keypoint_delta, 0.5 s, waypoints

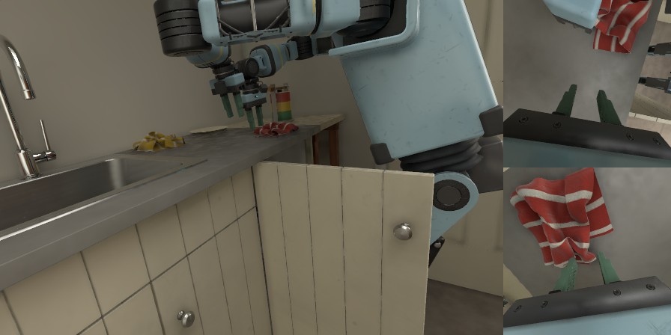R 6 112 1039, 6 100 6, -68 9 -73, 39. L -61 52 898, 12 98 17, 79 0 -61, 38. Base. Camera 1064, -3 26 96, 99 12 0

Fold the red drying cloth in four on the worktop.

R499520499502500503503501503 L500500500 B500500500
